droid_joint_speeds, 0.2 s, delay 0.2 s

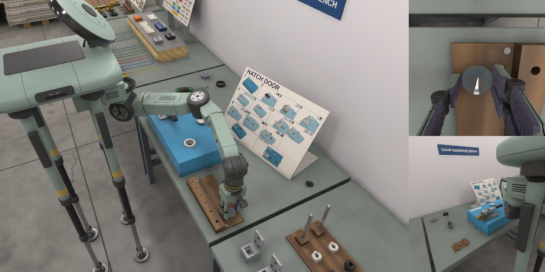R joints 37 103 97 68 76 88 -13, 437 -596 33, 0 0 -100, -100 1 0, 41. Torso joints 609. Base. Camera 31 -1176 1042, 34 66 -67, 89 -45 0

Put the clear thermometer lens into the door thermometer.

[0.01, 0.08, -0.06, -0.04, -0.05, 0.09, 0.02, 0.71, 0.000, 0.000, 0.000, 0.00]
